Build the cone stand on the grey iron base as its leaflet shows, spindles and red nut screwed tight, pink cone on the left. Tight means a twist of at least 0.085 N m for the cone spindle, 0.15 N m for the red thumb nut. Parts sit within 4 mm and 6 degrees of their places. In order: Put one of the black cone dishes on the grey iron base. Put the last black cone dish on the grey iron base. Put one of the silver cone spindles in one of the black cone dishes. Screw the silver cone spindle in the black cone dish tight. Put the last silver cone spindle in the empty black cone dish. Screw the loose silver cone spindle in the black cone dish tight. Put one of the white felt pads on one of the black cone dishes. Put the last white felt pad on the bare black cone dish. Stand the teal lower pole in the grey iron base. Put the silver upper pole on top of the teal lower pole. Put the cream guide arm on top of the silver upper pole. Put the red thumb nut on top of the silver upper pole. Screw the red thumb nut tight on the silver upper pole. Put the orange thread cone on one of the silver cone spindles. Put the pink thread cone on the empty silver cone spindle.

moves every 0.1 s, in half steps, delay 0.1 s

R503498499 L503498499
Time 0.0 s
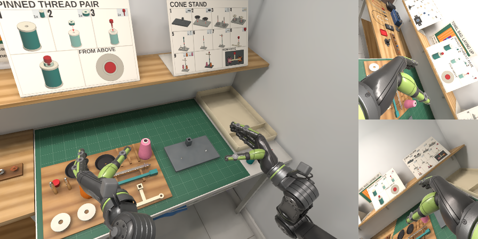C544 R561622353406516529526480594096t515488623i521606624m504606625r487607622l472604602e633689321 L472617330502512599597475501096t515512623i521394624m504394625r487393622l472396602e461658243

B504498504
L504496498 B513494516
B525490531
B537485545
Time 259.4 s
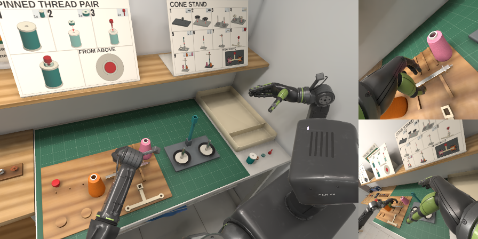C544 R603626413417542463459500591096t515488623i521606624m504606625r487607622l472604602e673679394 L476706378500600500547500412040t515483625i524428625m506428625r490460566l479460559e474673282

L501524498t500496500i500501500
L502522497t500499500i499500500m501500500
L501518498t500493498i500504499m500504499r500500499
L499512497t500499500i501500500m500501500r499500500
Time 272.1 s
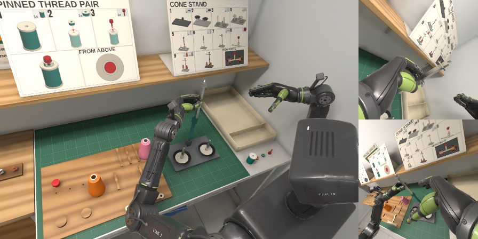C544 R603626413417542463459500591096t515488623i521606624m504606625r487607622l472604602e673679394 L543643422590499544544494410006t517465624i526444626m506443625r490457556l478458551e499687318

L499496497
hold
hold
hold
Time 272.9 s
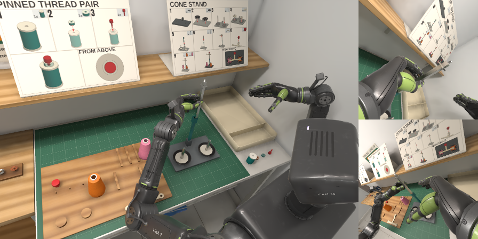C544 R603626413417542463459500591096t515488623i521606624m504606625r487607622l472604602e673679394 L543642422590499544544494410006t516465624i526444626m506443625r490457556l478458551e498687318

hold
hold
hold
L499498494503502499500
L499498494504502500500
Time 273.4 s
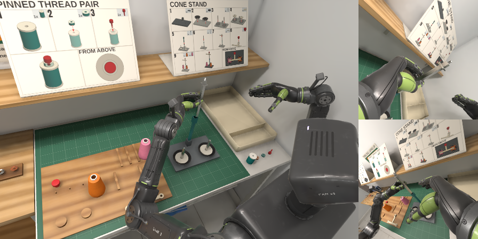C544 R603626413417542463459500591096t515488623i521606624m504606625r487607622l472604602e673679394 L543641422590499544544494410006t516465624i526444626m506443625r490457556l478458551e498686319

L499498497503502502500
L499498497503502502500
L500500496
L500502496t502477491m499509496
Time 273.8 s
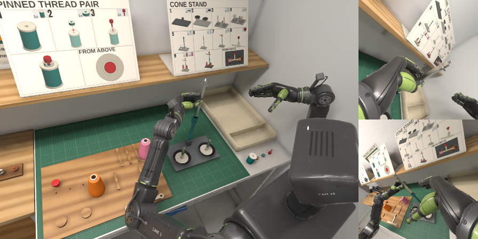C544 R603626413417542463459500591096t515488623i521606624m504606625r487607622l472604602e673679394 L543641422590499543543497410006t516465624i526444626m506443625r490457556l478458551e498686318

L499500497i495515493
hold
hold
hold
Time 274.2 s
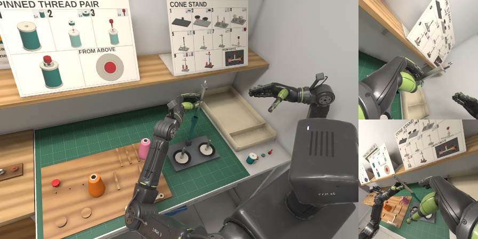C544 R603626413417542463459500591096t515488623i521606624m504606625r487607622l472604602e673679394 L543642422590499543543497410006t515465624i525445625m506443626r490457556l478458551e498686318

L499498497499502502500
L498496499t505476491i495514494m500510495
L498498499497502501500
L501500498
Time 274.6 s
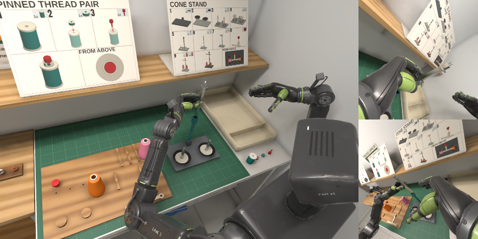C544 R603626413417542463459500591096t515488623i521606624m504606625r487607622l472604602e673679394 L543641422591500542542497409006t515465624i525445625m506443626r490457556l478458551e498685318

L499502497
hold
L499502497
L499502497
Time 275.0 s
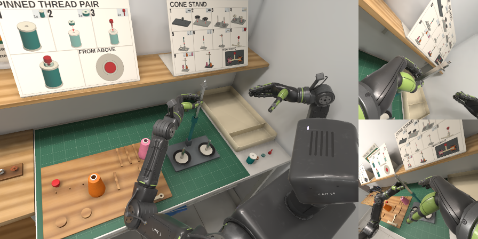C544 R603626414417542463459500591096t515488623i521606624m504606625r487607622l472604602e673679394 L543642423591500541541496409006t515465624i523444626m506443625r490457556l478458551e497685318

L499502497
hold
L500502496
L500502496
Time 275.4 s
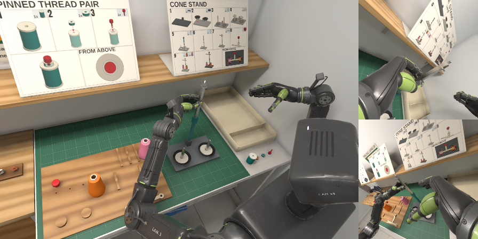C544 R603626413417542463459500591096t515488623i521606624m504606625r487607622l472604602e673679394 L543643423591500541541496409006t515465624i523444626m506443625r490457556l478458551e498686318

L499502497
L499504497
L499508497
L499508497
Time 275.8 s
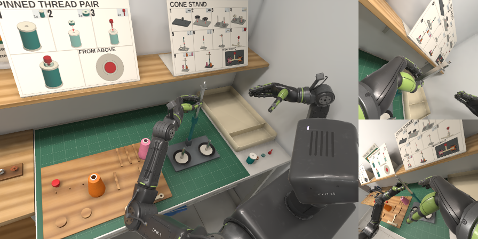C544 R603626413417542463459500591096t515488623i521606624m504606625r487607622l472604602e673679394 L543644423591500541541496409006t515465624i523444626m506443625r490457556l478458551e498686318

L499508497
L499508497t504476491i498514495
L499508497
L500508496
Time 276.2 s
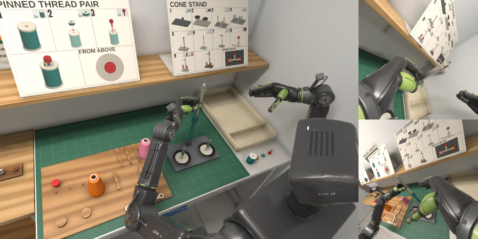C544 R603626413417542463459500591096t515488623i521606624m504606625r487607622l472604602e673679394 L543647423591500541541496409006t515465624i523444626m506443625r490457556l478458551e498687317

L500508496
L499506497
L499506497
L499504497
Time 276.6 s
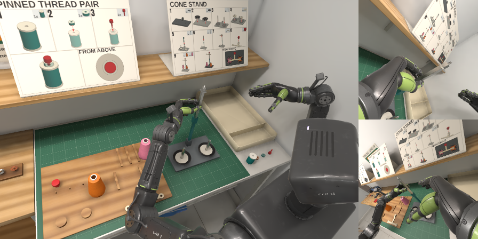C544 R603626413417542463459500591096t515488623i521606624m504606625r487607622l472604602e673679394 L543649423591500541541496409006t515465624i523444626m506443625r490457556l478458551e499688316

L498502496
L498502496
L499502497
L499504497
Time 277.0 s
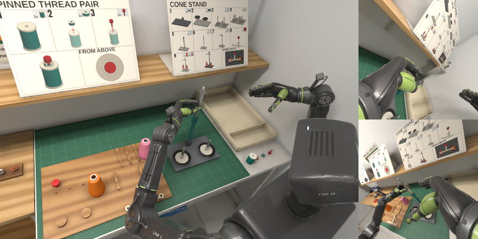C544 R603626413417542463459500591096t515488623i521606624m504606625r487607622l472604602e673679394 L543650422591500541541496409006t515465624i523444626m506443625r490457556l478458551e499689315

hold
L499498497
hold
hold
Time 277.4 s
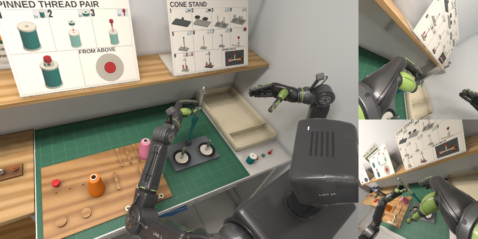C544 R603626413417542463459500591096t515488623i521606624m504606625r487607622l472604602e673679394 L543650422591500541541496409006t515465624i524444626m506443625r490457556l478458551e499689315

L499498497
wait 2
Lt502483494i498510496m500507497
Lt500495499i499503499m500502499
Lt500501500i500499500m500499500
Lt500503500i500497500m500497500
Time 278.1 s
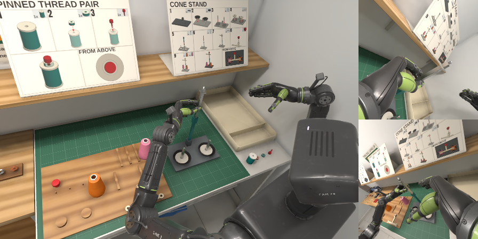C544 R603626413417542463459500591096t515488623i521606624m504606625r487607622l472604602e673679394 L543650423591500541541496409008t515466625i524444626m506443626r490457556l478458551e499689315

Lt500505500i500494500m500495500
Lt500517499i500480498m500482499r500501502l500501501
Lt500518499i499483499m500480499r500502506l500502505
Li500484500m500485500r500501505l500501504
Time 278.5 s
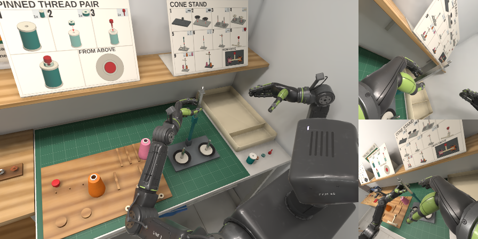C544 R603626413417542463459500591096t515488623i521606624m504606625r487607622l472604602e673679394 L543650423591500541541496409031t515477625i524431626m506431625r490458557l478459551e499689315

Lt500505500i500493500r500503504l501501506
Lr500502503
Lr500501503l501501504
Lr500500502l500500502
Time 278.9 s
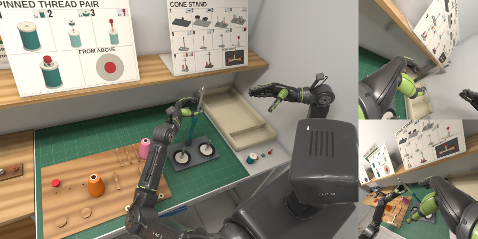C544 R603626413417542463459500591096t515488623i521606624m504606625r487607622l472604602e673679394 L543650423591500541541496409050t515486624i523421625m506421625r490461563l479461558e499689315

Lr500500502
L498498496r500499502
L496498495
L488498492
L482496488
